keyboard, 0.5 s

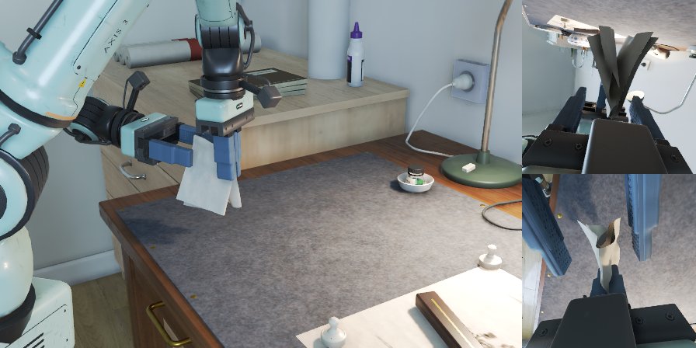R -61 347 892, 0 100 0, 47 0 88, 7. L -108 319 916, 88 11 -46, 46 0 89, 70. Camera 464, -1 37 93, 100 3 0

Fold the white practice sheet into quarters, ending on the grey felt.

R> x2 L> a73 r21 w25 i3 j6
